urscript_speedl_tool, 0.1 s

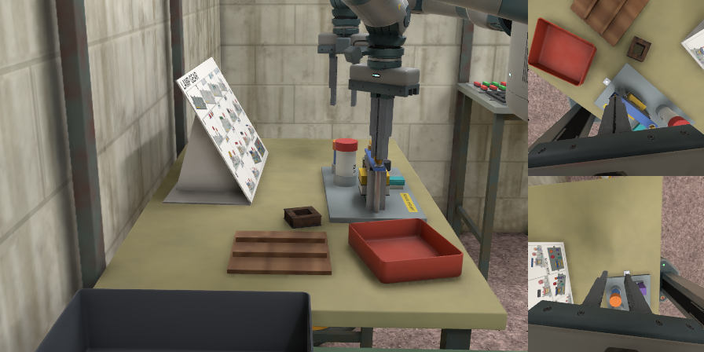R 199 286 1590, 0 100 0, 96 0 -27, 39. L 224 318 1201, 0 100 0, -71 0 70, 2. Base. Camera 454, 0 29 96, 100 0 0

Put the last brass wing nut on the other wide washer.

speedl(in_tool([0.000, 0.000, 0.000, 0.00, 0.00, 0.00]), a=5) # right
rq_move(176) # right
speedl(in_tool([-0.010, 0.003, 0.000, 0.00, 0.01, -0.03]), a=5) # left
rq_move(173) # left
set_base([0.000, 0.000, 0.00])
